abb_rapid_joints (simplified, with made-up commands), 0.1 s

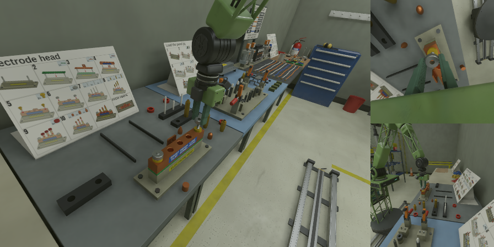R joints 10 35 117 0 28 -97, 741 -115 125, 0 0 -100, -100 5 0, 29. Torso joints 683. Base. Camera 444 304 446, 54 -64 -55, -71 -70 12
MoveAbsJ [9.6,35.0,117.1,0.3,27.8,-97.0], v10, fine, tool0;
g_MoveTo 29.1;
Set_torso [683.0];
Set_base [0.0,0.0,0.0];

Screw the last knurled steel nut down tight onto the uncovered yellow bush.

MoveAbsJ [9.7,35.3,117.2,0.3,27.4,-97.0], v20, fine, tool0;
g_MoveTo 0.0;
Set_base [0.0,-0.1,0.0];
